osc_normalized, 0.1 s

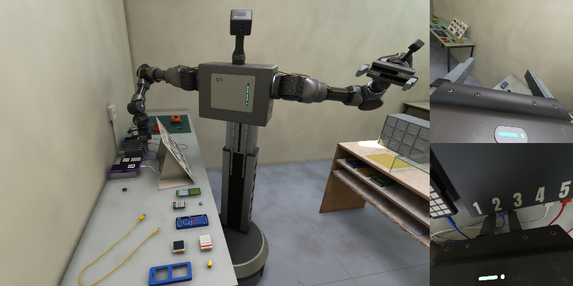R 110 -573 54, -2 5 -100, -83 -55 -1, 24. L 350 519 612, 91 -41 -11, -38 -90 20, 110. Base. Camera 1130 327 696, -84 -34 -41, -39 92 2

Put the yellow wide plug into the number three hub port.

[0.007, 0.030, 0.080, 0.010, 0.025, -0.084, 0.57, 0.000, 0.000, 0.000, 0.000, 0.000, 0.000, -1.00, 0.000, 0.000, 0.000]
